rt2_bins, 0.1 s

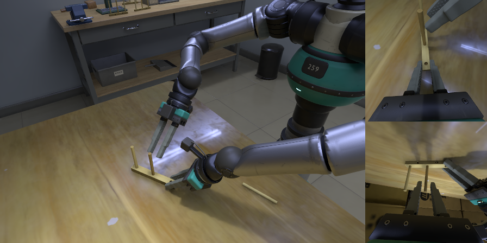R 530 -129 94, 67 23 -70, -34 94 -2, 23. L 519 -66 16, 35 -61 -71, -87 -50 0, 19. Camera 695 302 551, -41 -68 -61, -84 54 -3

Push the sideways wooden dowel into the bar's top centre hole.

0 120 126 141 132 130 126 182 128 131 133 128 128 128 254
